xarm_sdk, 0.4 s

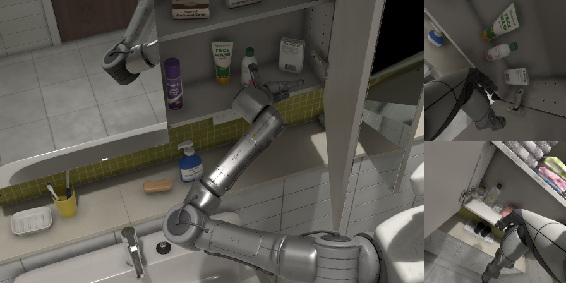R 575 -239 1403, 0 0 -100, 100 0 0, 104, tips 9 -10 133, 25 112 135, 7 113 135, -11 113 131. L 673 128 1354, 29 -95 -11, -65 -28 71, 64, tips 12 -11 134, 25 -91 135, 6 -91 135, -11 -92 131. Camera -566 645 2489, 68 -16 -71, -25 -97 -3
right.set_servo_cartesian([574.9, -238.6, 1403.4, -179.9, 0.0, 90.0])
right.set_gripper_position(850)
right.move_thumb(8.8, -9.9, 133.1)
right.move_index(24.9, 112.2, 134.9)
right.move_middle(6.5, 112.7, 135.4)
right.move_ring(-11.4, 113.1, 131.4)
left.set_servo_cartesian([672.7, 128.4, 1354.2, 99.1, -44.4, 10.3])
left.set_gripper_position(523)
left.move_thumb(12.2, -11.2, 133.8)
left.move_index(24.6, -91.1, 135.5)
left.move_middle(6.2, -91.3, 135.3)
left.move_ring(-11.3, -92.2, 131.4)

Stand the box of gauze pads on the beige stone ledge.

right.set_servo_cartesian([574.9, -238.5, 1403.4, -180.0, 0.0, 90.0])
left.set_servo_cartesian([679.1, 123.5, 1357.4, 121.7, -54.2, -5.5])
left.set_gripper_position(463)
left.move_thumb(12.1, -14.8, 134.1)
left.move_index(24.6, -87.8, 135.4)
left.move_middle(6.2, -89.0, 135.3)
left.move_ring(-11.3, -88.9, 131.3)
